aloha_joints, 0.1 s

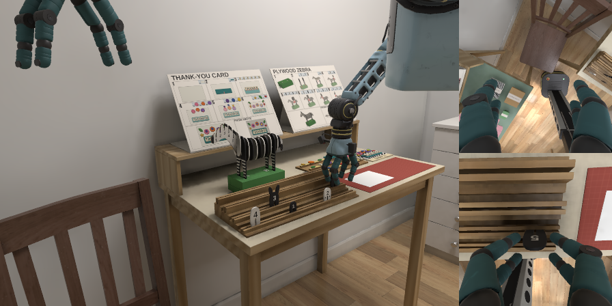R joints 70 90 -125 119 -124 44 -15, 249 -388 63, 0 0 -100, -52 -85 0, 43, tips 19 -30 131, 19 30 131, -19 30 131, -19 -30 131. L joints 120 57 -107 89 -74 99 -59, 497 319 447, 0 0 -100, 0 -100 0, 112, tips 19 66 131, 19 -66 131, -19 -66 131, -19 66 131. Torso joints 847. Base. Camera 107 634 427, 45 -85 -26, -89 -45 -4
[2.093, 0.989, -1.868, 1.550, -1.292, 1.721, -1.031, 1.00, 0.019, 0.066, 0.131, 0.019, -0.066, 0.131, -0.019, -0.066, 0.131, -0.019, 0.066, 0.131, 1.228, 1.573, -2.185, 2.074, -2.168, 0.769, -0.260, 0.39, 0.019, -0.030, 0.131, 0.019, 0.030, 0.131, -0.019, 0.030, 0.131, -0.019, -0.030, 0.131, 0.847, 0.000, 0.000, 0.000]

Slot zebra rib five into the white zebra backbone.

[2.092, 0.989, -1.868, 1.550, -1.292, 1.721, -1.031, 1.00, 0.019, 0.066, 0.131, 0.019, -0.066, 0.131, -0.019, -0.066, 0.131, -0.019, 0.066, 0.131, 1.227, 1.571, -2.186, 2.074, -2.169, 0.768, -0.257, 0.29, 0.019, -0.023, 0.131, 0.019, 0.026, 0.131, -0.019, 0.030, 0.131, -0.019, -0.030, 0.131, 0.847, 0.000, 0.000, 0.000]
